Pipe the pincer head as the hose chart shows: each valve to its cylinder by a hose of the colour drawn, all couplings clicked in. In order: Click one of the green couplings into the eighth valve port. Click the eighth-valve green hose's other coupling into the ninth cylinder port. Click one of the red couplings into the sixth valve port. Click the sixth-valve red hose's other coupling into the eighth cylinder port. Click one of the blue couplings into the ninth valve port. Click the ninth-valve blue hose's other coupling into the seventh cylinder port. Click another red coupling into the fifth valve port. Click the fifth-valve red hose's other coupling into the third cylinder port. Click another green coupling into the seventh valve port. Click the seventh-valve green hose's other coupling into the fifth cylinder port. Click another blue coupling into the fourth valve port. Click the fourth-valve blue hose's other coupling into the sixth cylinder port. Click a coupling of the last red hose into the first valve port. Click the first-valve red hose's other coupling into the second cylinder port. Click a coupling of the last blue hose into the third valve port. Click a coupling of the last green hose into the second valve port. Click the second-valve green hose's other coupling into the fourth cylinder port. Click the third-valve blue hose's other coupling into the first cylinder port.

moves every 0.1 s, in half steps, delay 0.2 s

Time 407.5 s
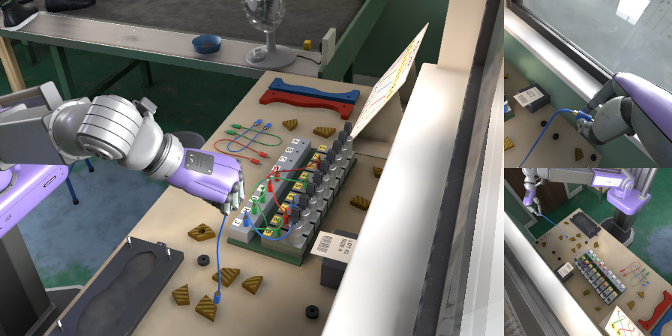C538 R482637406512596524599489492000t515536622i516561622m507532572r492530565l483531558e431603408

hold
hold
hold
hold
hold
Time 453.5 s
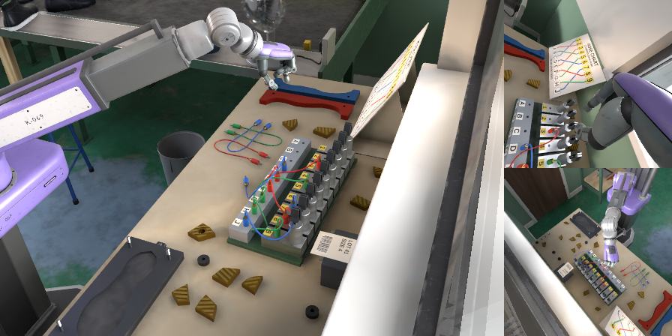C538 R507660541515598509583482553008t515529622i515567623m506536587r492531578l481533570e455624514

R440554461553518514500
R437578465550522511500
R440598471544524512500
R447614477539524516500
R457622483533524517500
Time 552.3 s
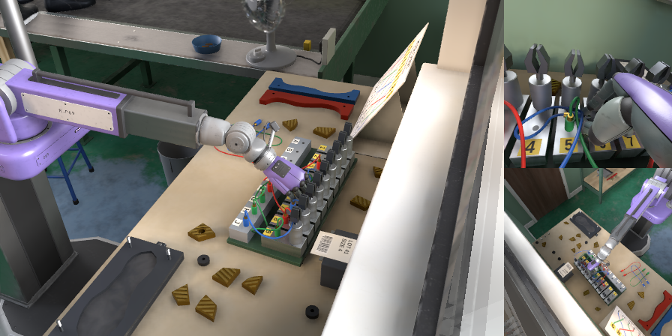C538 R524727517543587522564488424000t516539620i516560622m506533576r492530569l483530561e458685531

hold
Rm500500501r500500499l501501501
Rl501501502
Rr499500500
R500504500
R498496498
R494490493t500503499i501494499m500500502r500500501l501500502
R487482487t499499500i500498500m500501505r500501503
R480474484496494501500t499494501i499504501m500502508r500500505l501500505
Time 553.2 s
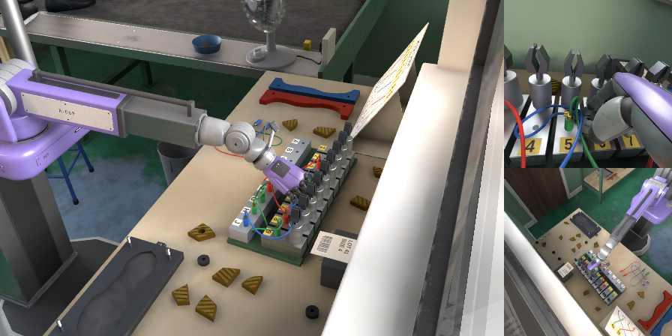C538 R523726516543588522564488424000t516538621i516559622m506533577r491530570l483531562e457685531

R476468485490484502500t499493501i499505501m500503508r500500505l500500505
R477468491485470506500m500502506r500501505l500500505
R483470498479458507500t500497500
R488472503477450507500i500501500l500501502
R489474507475448508500
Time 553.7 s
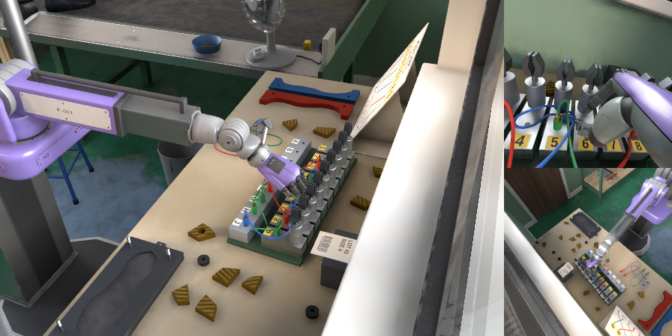C538 R519720514538590521574484435003t515532622i516563622m507536586r492531577l482531568e453678525

R490476510475448508500l500501501
R491478512473448508500l500501502
R491480514474448510500
R492480518474448510500
R492480520475448508500
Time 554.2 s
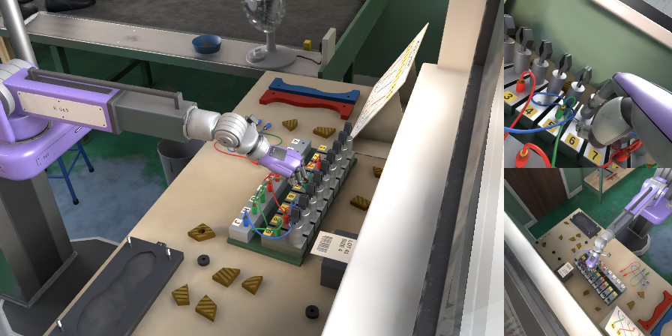C538 R516715516523596513595480477004t515531622i516564622m507536587r492531578l482532570e454671520

R493484522475446508500
R493486522476448510500
R491488525476448510500
R490494527476450510500
R492498527477454507500
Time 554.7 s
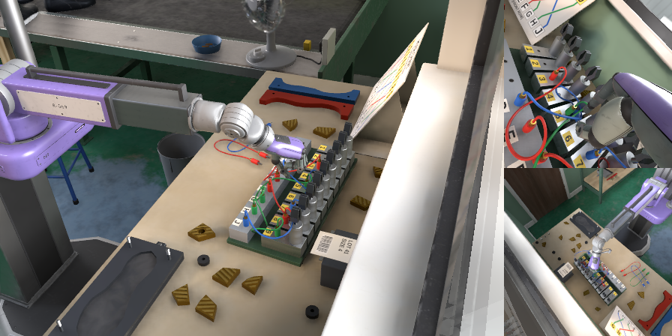C538 R514711521512599498596489526004t515531622i516564622m507536587r492531578l482532570e459665519

R493500522483464506500
R492502520489476505500
R493502514495488503500
R495500507498496500500
hold
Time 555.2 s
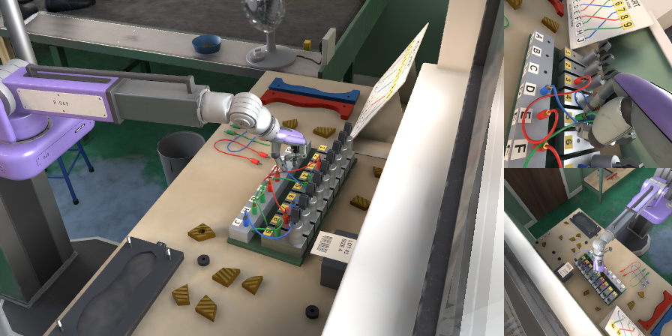C538 R513712526509599486583500555004t515531622i516564622m507536587r492531578l482532570e463663523

hold
R501512504504500501500i500499500
R506528507507500505500t500501500
R506542509
R504546509
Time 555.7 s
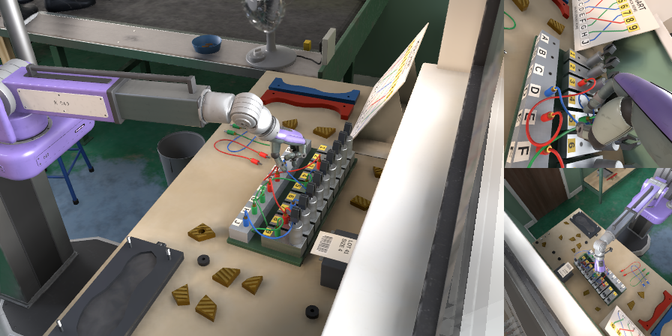C538 R513715528508599488583500556004t515531622i516563622m507536587r492531578l482532570e464665523

R499542506
R498534502t500501500i500498500
R498524498t500502500i500499500
R498512498t501505499i501495499m500500499r500500498l500500499
R498504498t500501500i500499500m499500500r499500500l500500501
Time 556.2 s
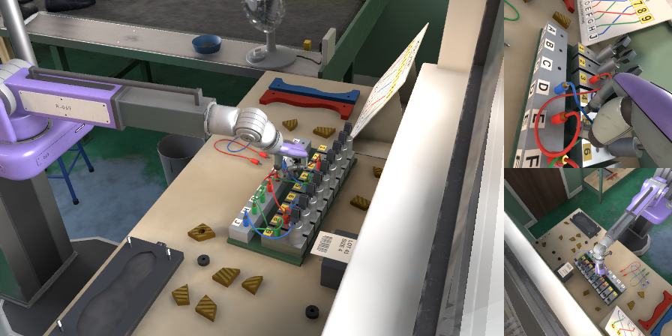C538 R514725529507599489583500556001t515533622i516562622m507536587r492531578l482532570e465674524

hold
Rt500503499i500497499m500499499r500499499l501500500
Rt500500501i500499500m501500500r501500500l500501501
Rt500503500i501497499
Rt500503501i500499500m500501501
Rt500505500
Rt500504500i499505501r499500500
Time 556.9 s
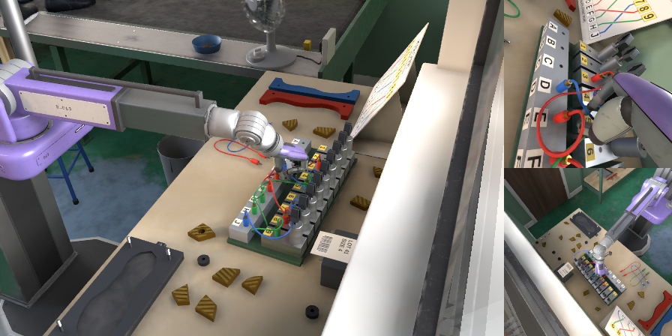C538 R514726529507599488583500556000t515537622i517558621m507536586r492531578l481533571e465674523

Rt500505500i500502501
Ri500498500l501500500
Rt500505500
Rt500506499i501495499
Rt500507499i501496499
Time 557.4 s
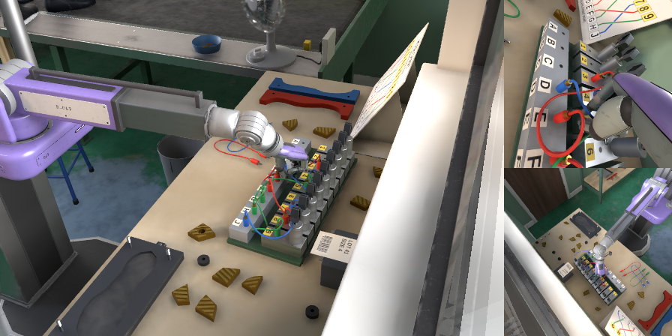C538 R514726529507599488583500556000t516540623i516558621m506537587r491531579l482532571e465674523

Rt499502499i500499500r500500499
Rt500507497i501496499m500498497r500499498l501500499
Ri500496499m500498496r500499496l501499497
Rm500498496r500499496l501499496
Rt500509497i501495499m500498496r500499496l501499496
R497494497t500510496i501494498m500498496r500499496l502499496
R496488493i501494498m501498496r500499496l502500496
R496484484t500510496m501498496r500499496l502500496
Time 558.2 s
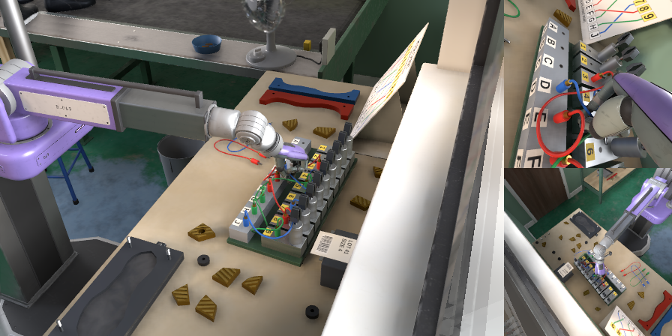C538 R514726529507599488583500556000t516542623i517553620m506537585r491530574l482531566e465674523

R494482475m501498496r500499496l501500497
R492482467m500498496r500499496l500500497
R489486461m500498496r500499496l500500498
R487490460m500498496r500500496
R484494458
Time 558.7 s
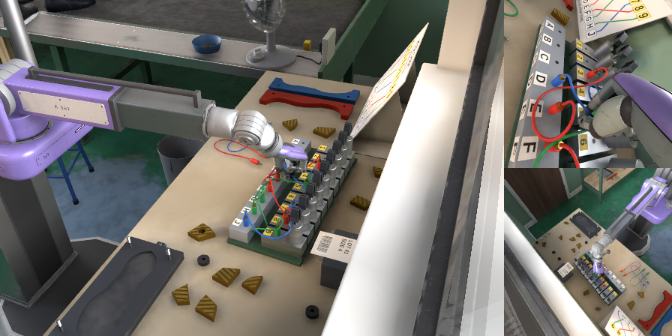C538 R513722524508599489583500556000t516543622i517554620m506537584r492529569l483531560e464671518

R484494465m500498496
R485496471r500501498
R487498480m500499496
R491498490i501493498m501499496r500501497
Rm501499496
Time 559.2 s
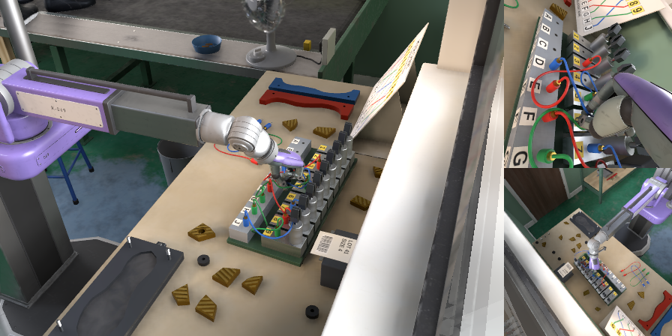C538 R510721515508599489583500556000t516543622i517554621m506536582r492529567l483531559e462671511

Rm501499496
Rm500499496
R498496498
R497486497m500499497
R497474497m500498497
R496464493
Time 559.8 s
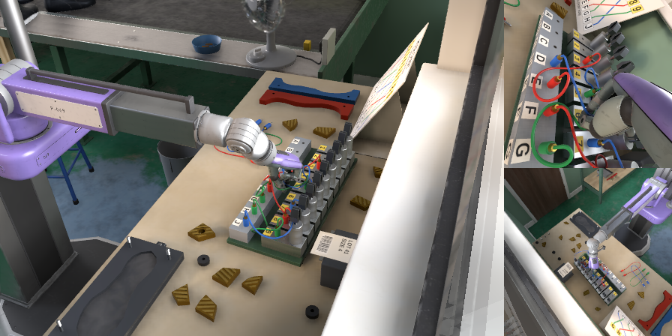C538 R510721515507599488583500556000t516544622i517554621m506536578r492530566l483531559e461670511

R494458491
R493452487m501499497
R493452487m501499497
R493458487
R493468487m500498498
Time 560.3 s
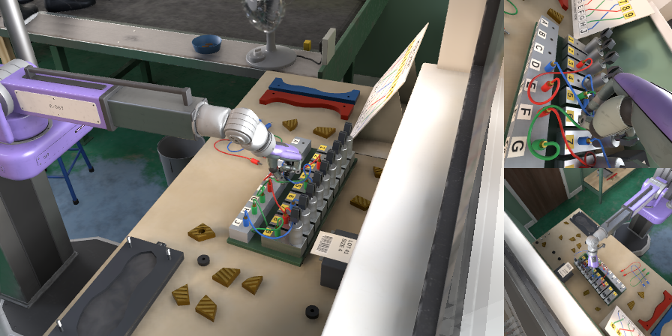C538 R509711513507599488583500556000t516544622i517554621m507535576r492530566l483531559e461662510

R494480491
Rm500498498
Rm501499497
hold
hold
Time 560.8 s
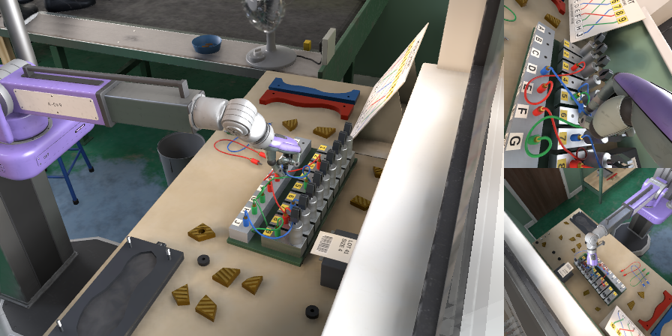C538 R508707512507599489583500556000t516544622i517555621m506534576r492530566l483531559e460659509

hold
hold
hold
hold
hold
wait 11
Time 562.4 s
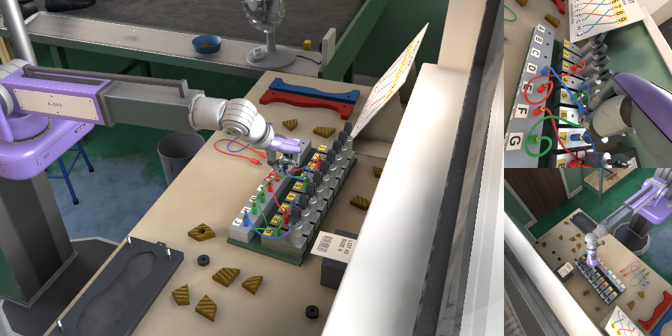C538 R508707512507599489583500556000t516544622i517555621m507534575r492530566l483531559e460659509

hold
hold
hold
hold
hold
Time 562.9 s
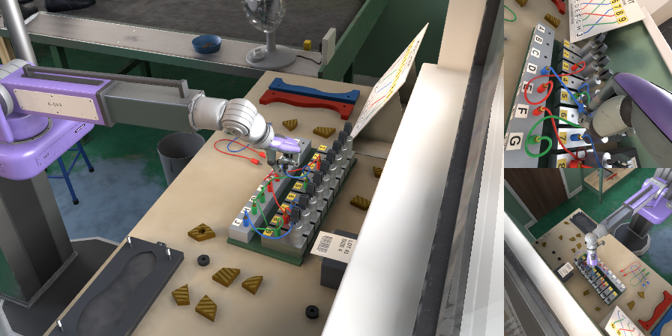C538 R508707512507599489583500556000t516544622i517555621m507534575r492530566l483531559e460659509

hold
hold
hold
hold
hold
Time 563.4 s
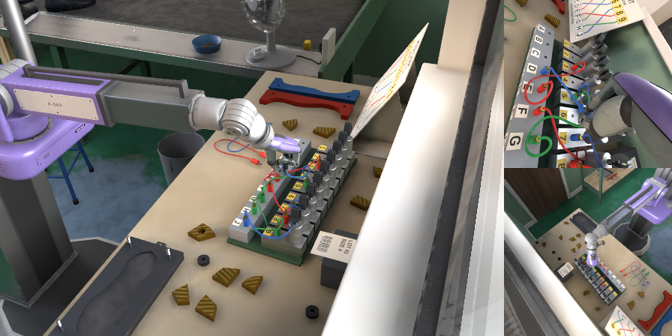C538 R508707512507599489583500556000t516544622i517555621m507534575r492530566l483531559e460659509

hold
hold
hold
hold
hold
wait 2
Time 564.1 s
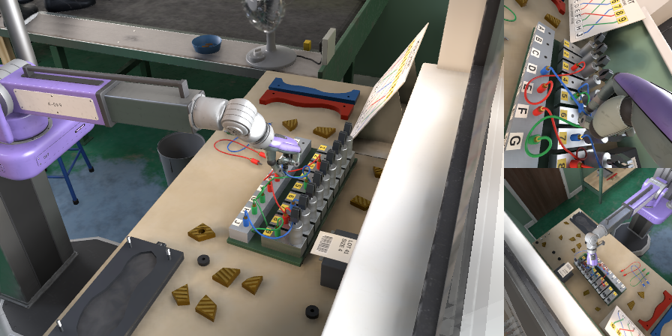C538 R508707512507599489583500556000t516544622i517555621m507534575r492530566l483531559e460659509

hold
hold
hold
hold
hold
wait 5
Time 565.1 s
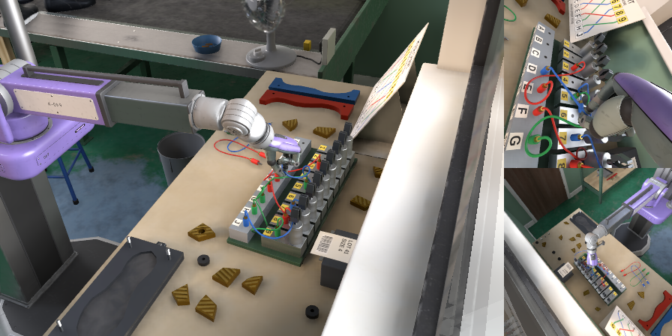C538 R508707512507599489583500556000t516544622i517555621m507534575r492530566l483531559e460659509

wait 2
R500498502
R504502509m500499498
R507502515t500504498i501496499m500499501r500500502l500500502
R507498515t499501499i500498499m500500506r500500506l500501505
R505490511t499494500i499504501m500502511r499500505l500501510
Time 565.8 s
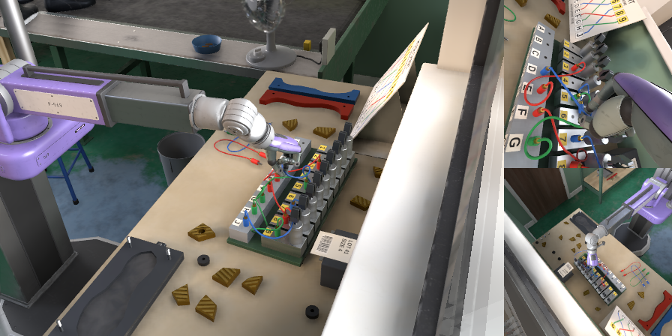C538 R509708513507599488583500556000t516543622i517554621m507534575r492530566l483531559e461659510

R502482510500498498500t499491500i499508502m500500508r500500507l500501507
R500470510497492495500t499488500i498511502m500501506r500500505
R501462512492482492500t499492499m500501503r500501503l500501502
R503462514487472489500t500496500m500502502r499501502l500501502
R506468517484466485500i500501500l500501502
